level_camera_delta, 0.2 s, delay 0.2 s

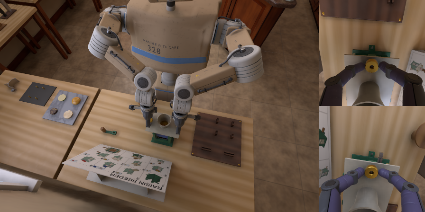R -80 773 340, 0 100 0, 13 0 99, 26, tips 0 -22 146, 0 20 146. L 62 773 303, 0 100 0, -13 0 -99, 26, tips 0 22 145, 0 -21 146. Base. Camera 913, -4 88 48, 100 4 0

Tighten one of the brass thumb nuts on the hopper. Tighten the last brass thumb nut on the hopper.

R500500500501420500494t500504501i500497501 L500501500500418500494t500496501i500503501 B500500500
